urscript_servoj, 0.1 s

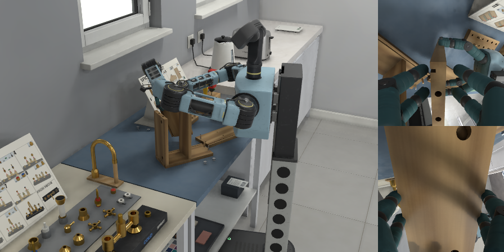R joints 54 66 -69 107 -34 54 18, 423 -100 964, -7 94 -32, -97 1 23, 104, tips 19 -59 132, 19 61 132, -19 60 132, -19 -60 132. L joints 103 12 -91 74 -58 84 -27, 458 -62 1042, -23 -33 -92, 7 -94 32, 32, tips 19 24 131, 19 -24 131, -19 -25 132, -19 25 131. Torso joints 668. Base. Camera -57 1839 1869, 19 -88 -43, -98 -21 0
servoj([0.9478, 1.1555, -1.2118, 1.8654, -0.6013, 0.9436, 0.3104]) # right
rq_move(18) # right
set_thumb([0.019, -0.059, 0.132]) # right
set_index([0.019, 0.061, 0.132]) # right
set_middle([-0.019, 0.060, 0.132]) # right
set_ring([-0.019, -0.060, 0.132]) # right
servoj([1.7908, 0.2104, -1.5937, 1.2873, -1.0101, 1.4608, -0.4665]) # left
rq_move(182) # left
set_thumb([0.019, 0.024, 0.131]) # left
set_index([0.019, -0.024, 0.131]) # left
set_middle([-0.019, -0.025, 0.132]) # left
set_ring([-0.019, 0.025, 0.131]) # left
set_torso([0.668])
set_base([0.000, 0.000, 0.0000])

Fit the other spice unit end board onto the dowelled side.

servoj([0.9484, 1.1568, -1.2108, 1.8674, -0.6001, 0.9435, 0.3110]) # right
rq_move(51) # right
set_thumb([0.018, -0.024, 0.133]) # right
set_index([0.018, 0.007, 0.130]) # right
set_middle([-0.020, 0.004, 0.129]) # right
set_ring([-0.019, -0.006, 0.129]) # right
servoj([1.7571, 0.1993, -1.6476, 1.3351, -1.0282, 1.3691, -0.4501]) # left
rq_move(181) # left
set_thumb([0.019, 0.025, 0.131]) # left
set_base([0.000, 0.000, 0.0004])
